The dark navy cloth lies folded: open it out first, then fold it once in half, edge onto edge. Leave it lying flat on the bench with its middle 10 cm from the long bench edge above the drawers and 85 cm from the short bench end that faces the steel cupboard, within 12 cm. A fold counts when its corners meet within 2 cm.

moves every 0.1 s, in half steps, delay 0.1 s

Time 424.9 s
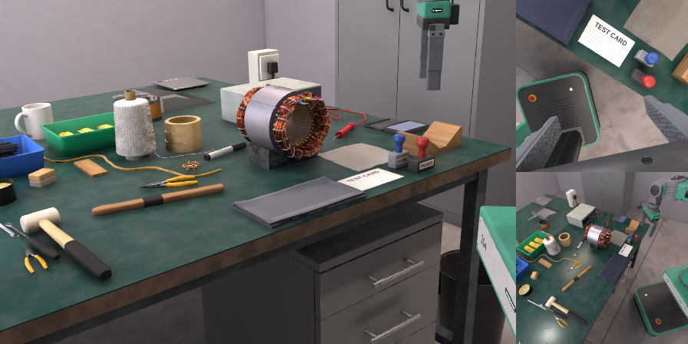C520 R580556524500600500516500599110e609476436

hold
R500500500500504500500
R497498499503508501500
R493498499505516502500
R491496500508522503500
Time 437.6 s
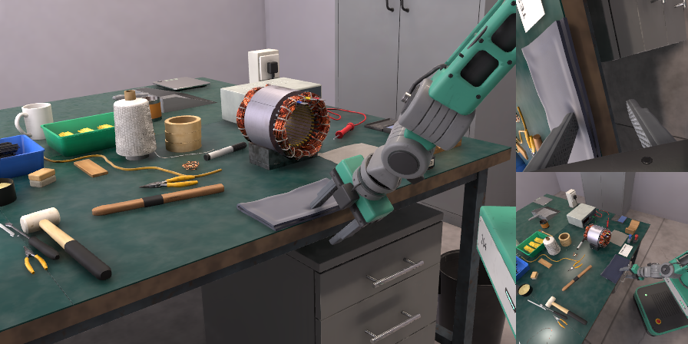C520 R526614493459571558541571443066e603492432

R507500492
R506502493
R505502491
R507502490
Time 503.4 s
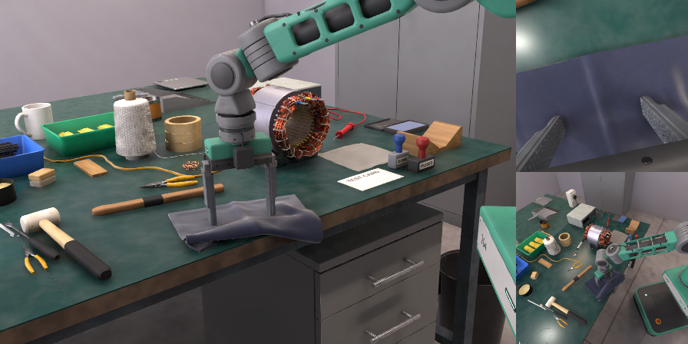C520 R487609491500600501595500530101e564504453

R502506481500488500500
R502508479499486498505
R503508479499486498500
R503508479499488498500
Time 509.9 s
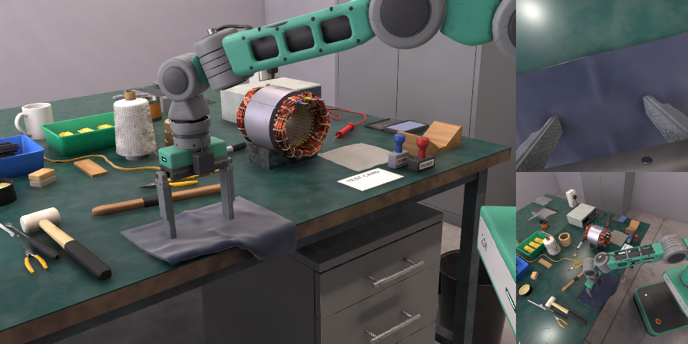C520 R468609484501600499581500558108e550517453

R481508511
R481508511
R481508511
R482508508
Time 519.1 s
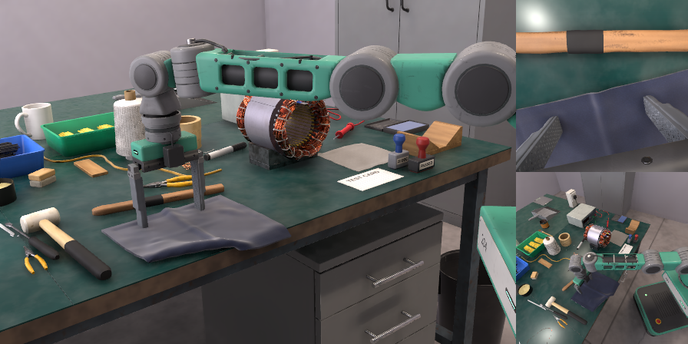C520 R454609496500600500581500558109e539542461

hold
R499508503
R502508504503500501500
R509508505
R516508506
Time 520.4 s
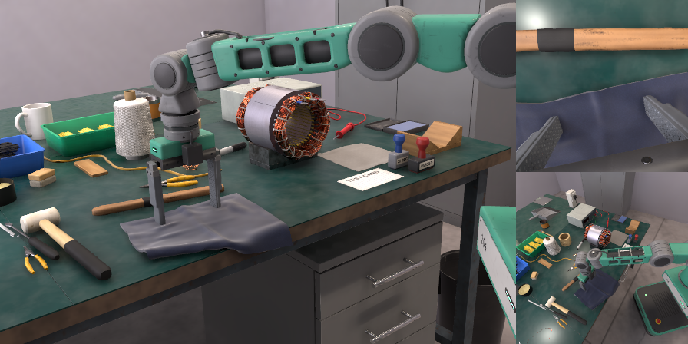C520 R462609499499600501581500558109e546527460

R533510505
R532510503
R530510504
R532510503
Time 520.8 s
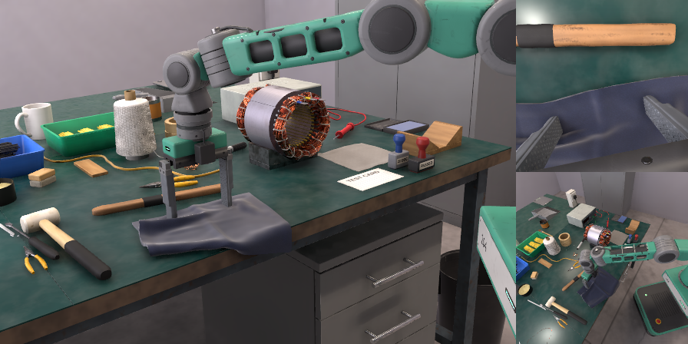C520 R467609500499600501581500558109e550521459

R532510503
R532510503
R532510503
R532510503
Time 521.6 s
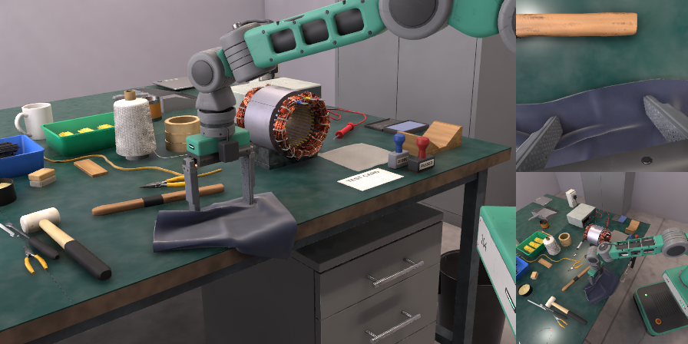C520 R478609501499600501581500558109e557513459

R534510502
R532510503
R531510501
R526510499
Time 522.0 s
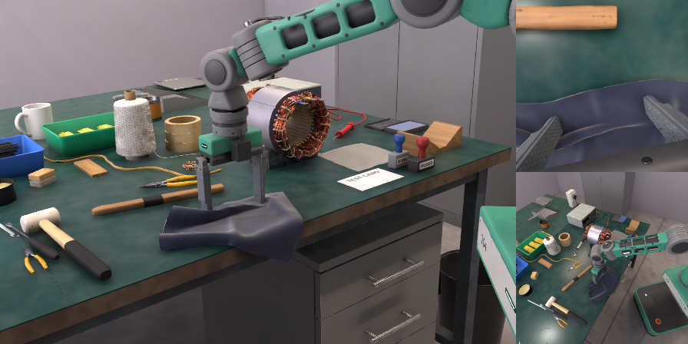C520 R484609502499600501581500558109e561509458

R523510498
R519510498
hold
R508510498
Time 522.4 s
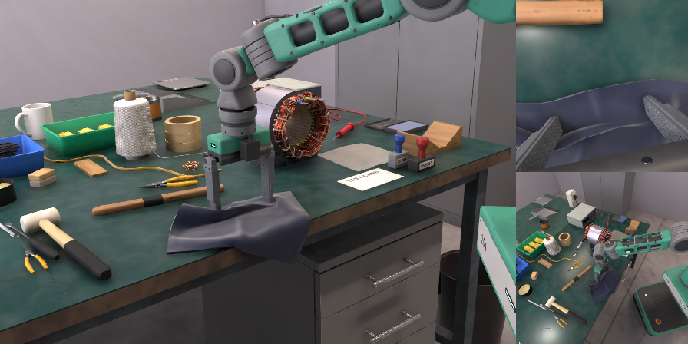C520 R487609502499600501581500558109e563507458

hold
hold
hold
hold
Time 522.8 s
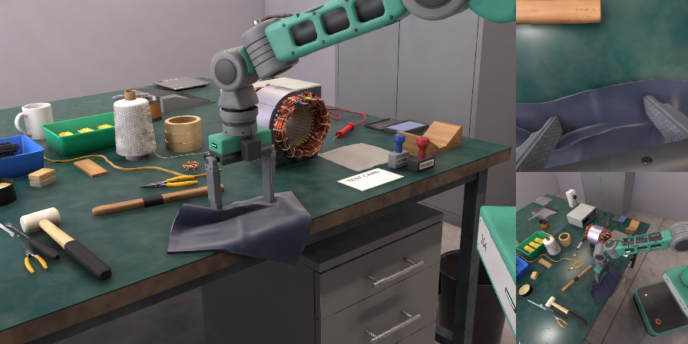C520 R488609502499600501581500558109e563507457

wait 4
R504510500497498497500
R503510503496494495500
R502508504498490496500
R499508507499486498500
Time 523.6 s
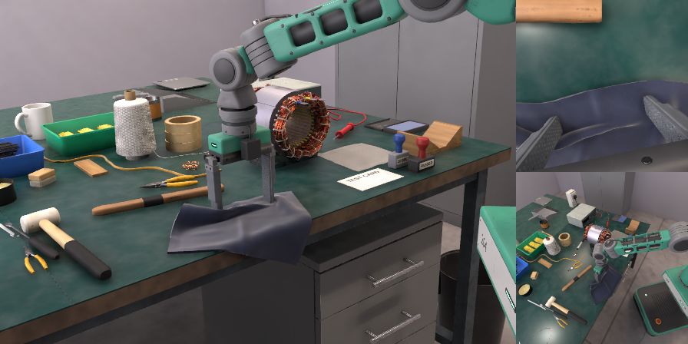C520 R488609502500600500580500560109e563508458

R497510508499482498500
R496508511499480498500
R494508511500478500500
R492508512500478500500
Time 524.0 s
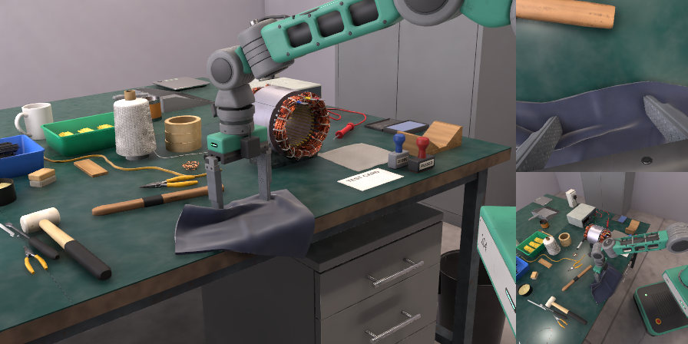C520 R487609504501600499572500569109e561509459

R492508512502476499500
R494508511502474499500
R495508513500476500500
R496508515500478500500
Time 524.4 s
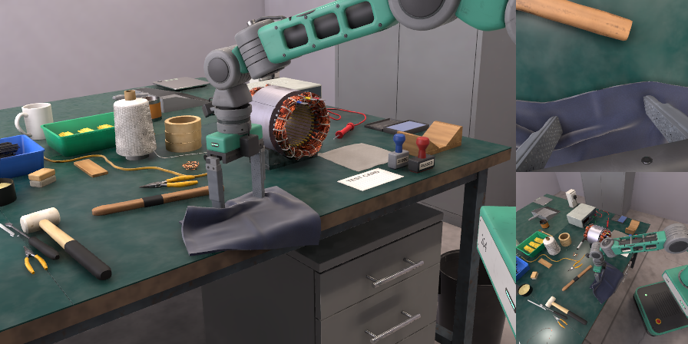C520 R485609506501600500560500580109e560511460

R496508515502484499500
R497508517502490499500
R496508520500494500500
R497508521
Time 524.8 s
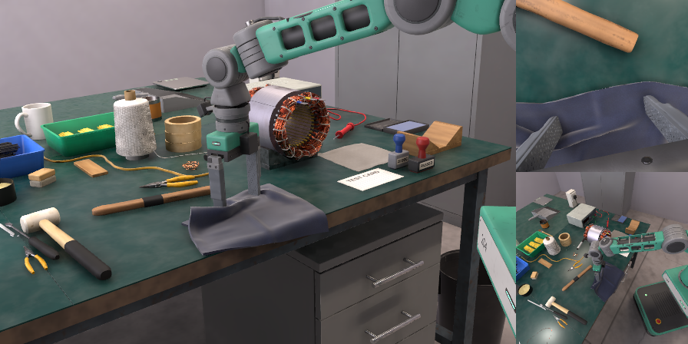C520 R485609508501600500552500586109e559512462

R497508521
R498508519
R500508513
R500508509
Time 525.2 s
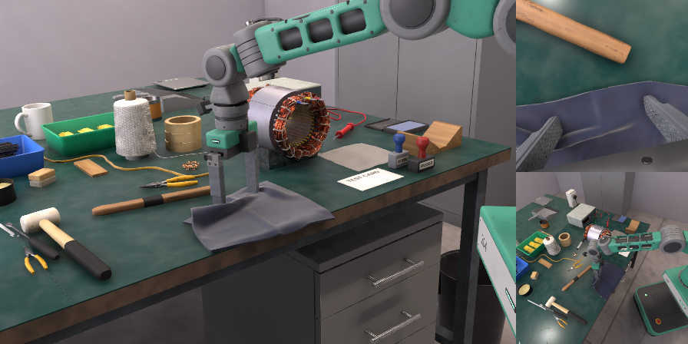C520 R484609512501600499551500586109e558514464

hold
R500508504
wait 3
R499508503
R496508502503504501500
R492508502503508501500
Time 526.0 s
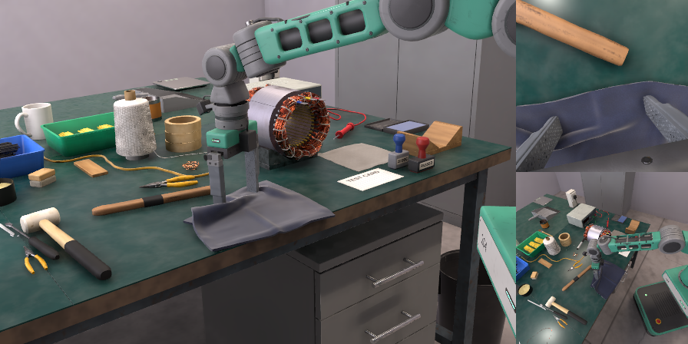C520 R484609513501600500551500586109e558515464

R489508501501512502500
R487508501500514500500
R487508500500516500500
R484508499500518500500
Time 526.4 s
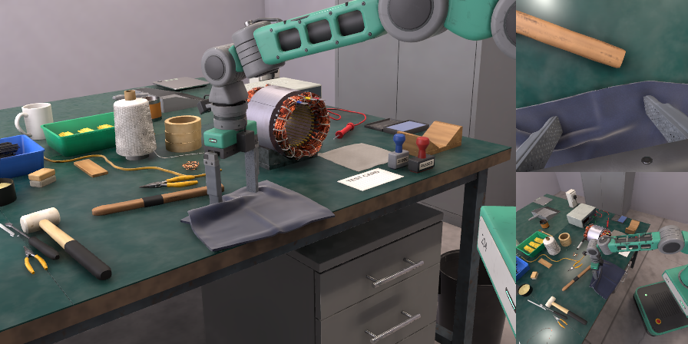C520 R483609513500600500558500582109e558515464

R486508498500518500500
R486508498500520500500
R487508500500520500500
R485508500500518500500
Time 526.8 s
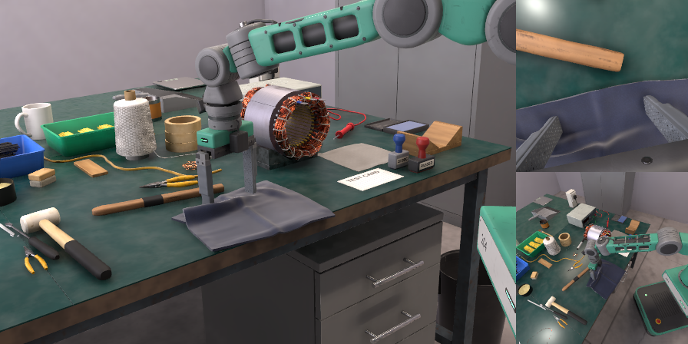C520 R480609513500600500569500573109e555518465

R485508500500518500500
R487508500500518500500
R487508501500518500500
R487508501500518500500
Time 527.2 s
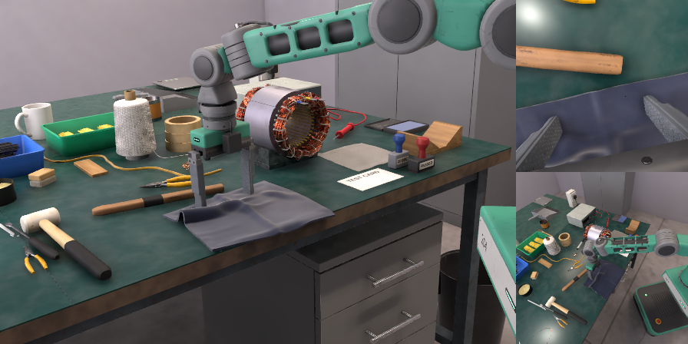C520 R478609513501600500576500565109e554520465

R490508502500516500500
R492508502503510501500
R494508501503508501500
R496508500500504500500
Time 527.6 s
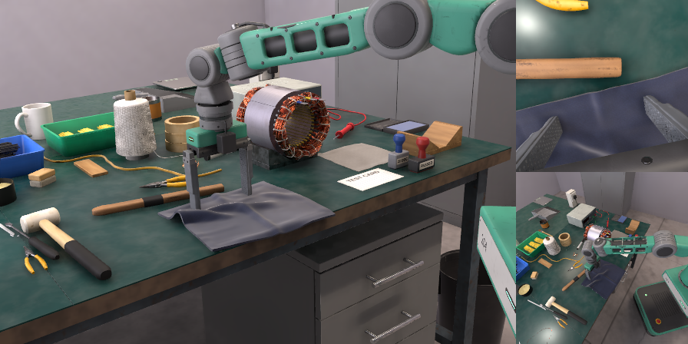C520 R476609513500600500582500557109e553521466

hold
hold
R499502498500504500500
R498494496501506502500
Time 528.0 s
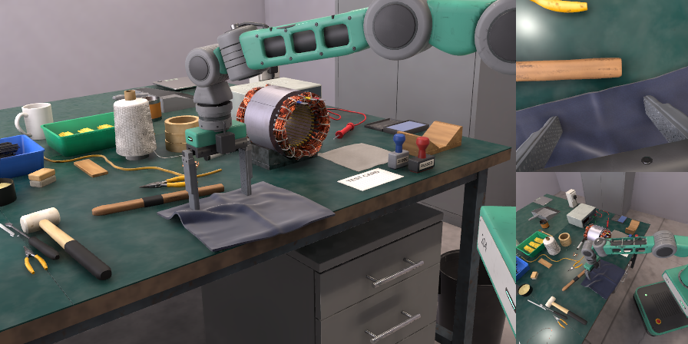C520 R476609513500600500583500556109e553521466

R497482495501508502500
R498472492502510499500
R498470490500514500500
R497474484500520500500
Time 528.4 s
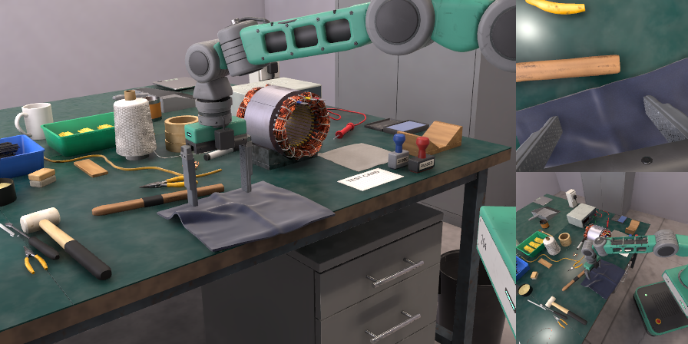C520 R476606513500600501586500551109e553519465

R495478480500526500500
R494482477500530500496
R491484476500534500500
R490486474500536500493
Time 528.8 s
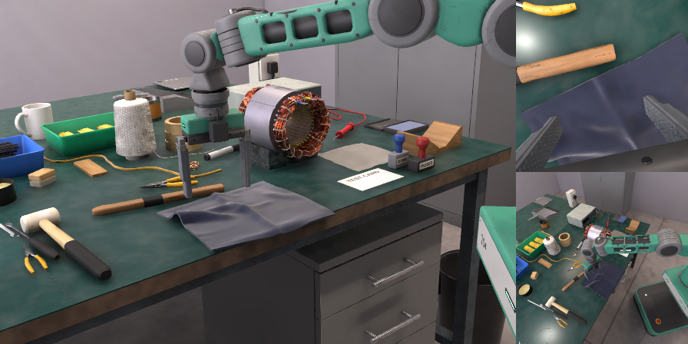C520 R475601509500600501593500536109e554516462

R489488472500538500500
R490490474500540500495
R491494476500540500500
R491498476500538500500
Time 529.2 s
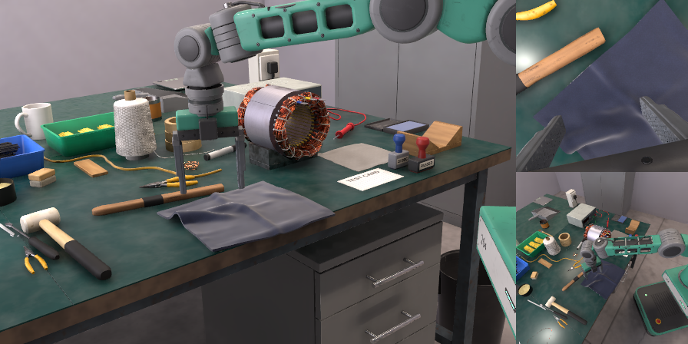C520 R473599503500600501600500509099e554515460

R493498475498536501500
R494498477498536501496
R492498477500534500500
R491498476500534500500
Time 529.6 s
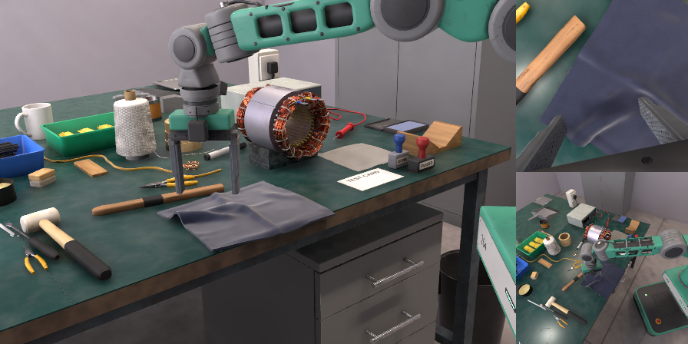C520 R471598498500600500598500479095e553514457

R492500477500534500500
R494502478500534500497
R492504477500534500500
R491506476500534500500
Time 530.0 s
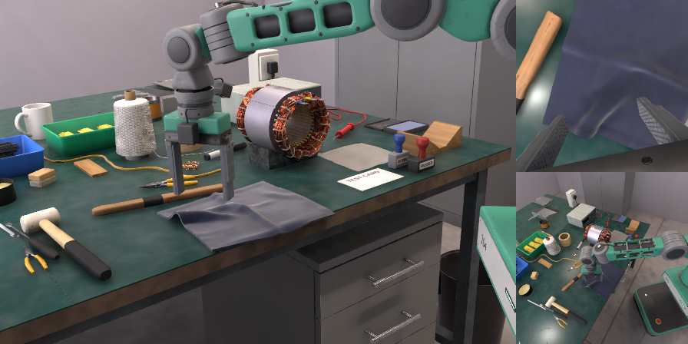C520 R469598493501600501590500456092e552513455

R491510476500534500500
R492510477500534500497
R493508479498534501507
R493508479498534501500
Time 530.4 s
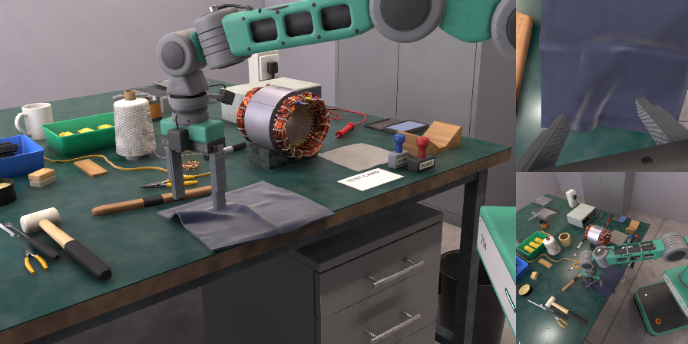C520 R468600489501600501578500438089e552514454

R493508481500530500500
R494508483500526500500
R497508488500520500500
R498506492500512500503
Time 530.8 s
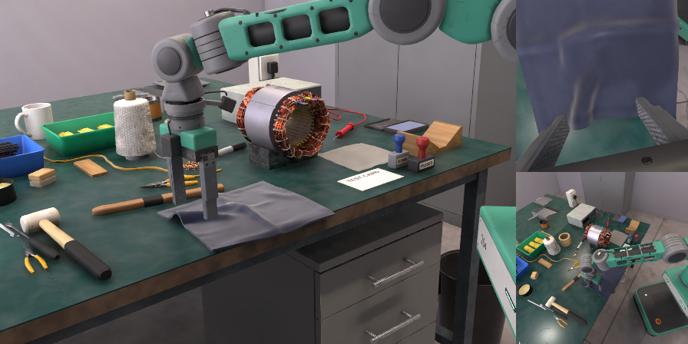C520 R466601485501600500562500422089e551514453

R500504496500506500500
R501502497500502500496
R500500500
hold
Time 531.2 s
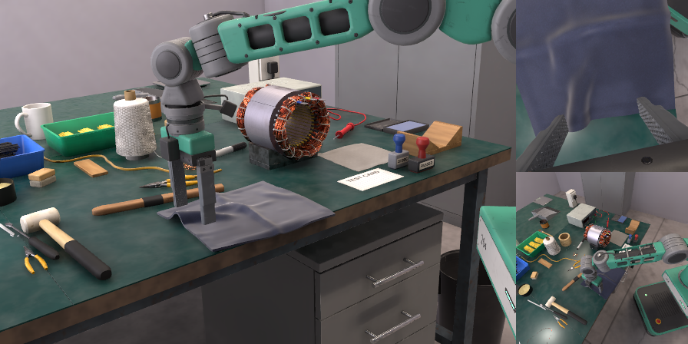C520 R466602484501600500557500418092e551514452

hold
hold
hold
R497502508
R495504518499498503500
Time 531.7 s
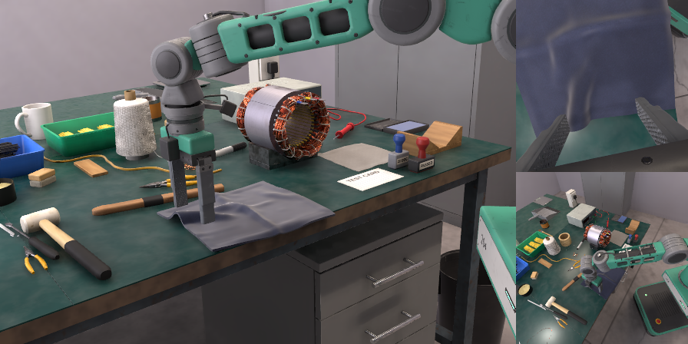C520 R466602484501600500558500418088e551514452

R493510519
R494514516
R495518509
R497520508
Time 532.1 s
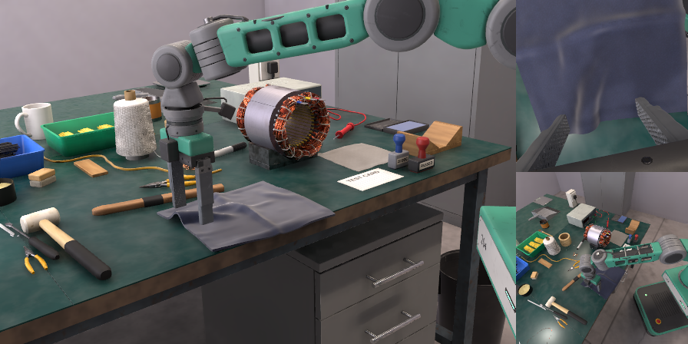C520 R465604487500600500558500419088e550517454

R497514503
hold
hold
hold
R502502499
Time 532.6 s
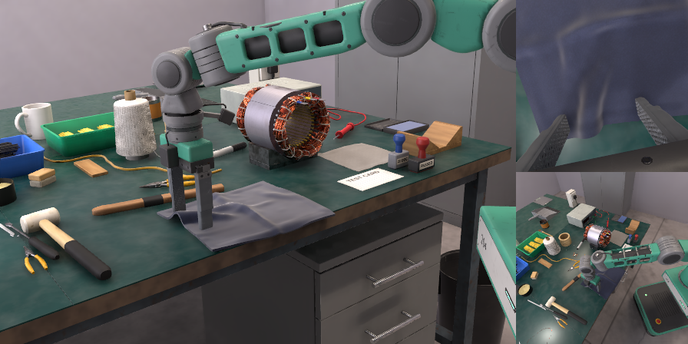C520 R464607488500600500558500419088e549518455

R502504499
R502506499
R502508499
R501508497
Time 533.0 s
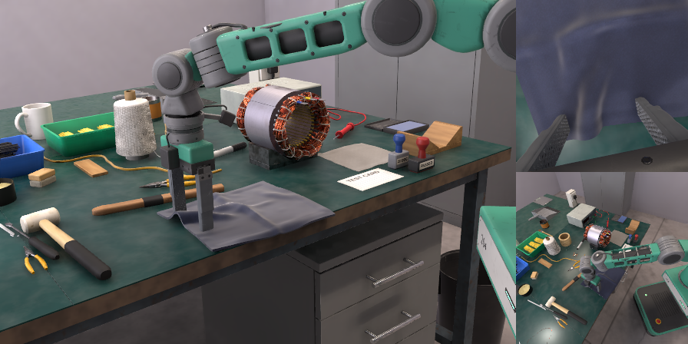C520 R465608488500600500558500419088e549518455

R499506498
R499506498
R500506500
R500508500
R500510500
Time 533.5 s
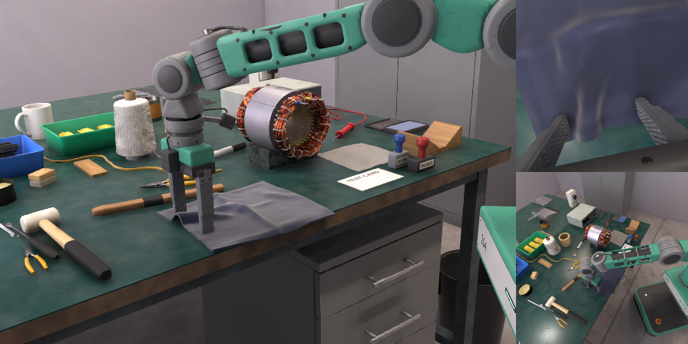C520 R465609487500600500558500419088e549519455

R500500500
hold
hold
hold
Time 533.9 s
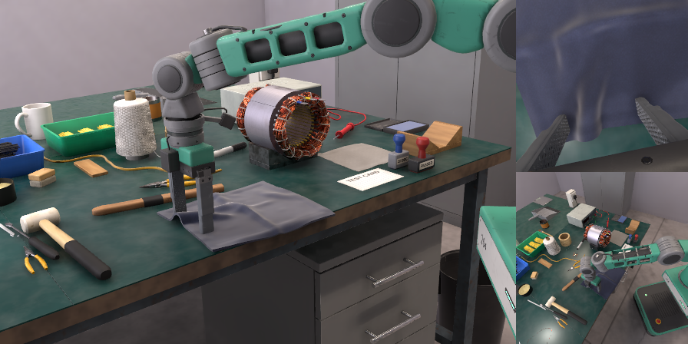C520 R465609487500600500558500419088e549519455

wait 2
R500502500500500500503
R498504496
R497506495501500497509
R494506492
R492506488499500498517
R491508485500500500500
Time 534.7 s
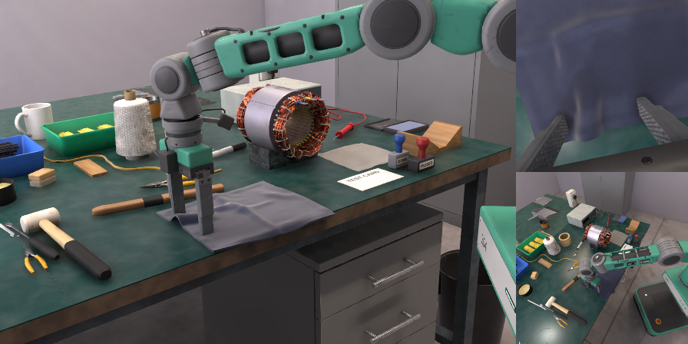C520 R464609487501600500558500419097e548520454

R489508481500500500505
R487508477
R487508477
R486508480
